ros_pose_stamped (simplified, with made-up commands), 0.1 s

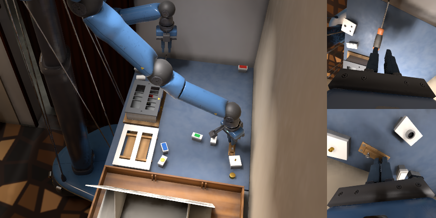R 619 -337 853, 18 11 -98, -50 86 0, 8. L 374 137 981, -1 0 -100, 100 -8 -1, 19. Base. Camera 237 -1322 2214, 6 66 -75, 100 -8 0
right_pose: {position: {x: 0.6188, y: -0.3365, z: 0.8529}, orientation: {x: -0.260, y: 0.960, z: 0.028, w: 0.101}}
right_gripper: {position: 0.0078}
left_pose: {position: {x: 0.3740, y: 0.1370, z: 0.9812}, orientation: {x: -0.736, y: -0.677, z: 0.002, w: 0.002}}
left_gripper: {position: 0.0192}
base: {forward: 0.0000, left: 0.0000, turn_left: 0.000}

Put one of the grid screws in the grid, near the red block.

right_pose: {position: {x: 0.6176, y: -0.3343, z: 0.8692}, orientation: {x: -0.264, y: 0.959, z: 0.028, w: 0.101}}
right_gripper: {position: 0.0000}
left_pose: {position: {x: 0.3738, y: 0.1370, z: 0.9813}, orientation: {x: -0.736, y: -0.677, z: 0.002, w: 0.002}}
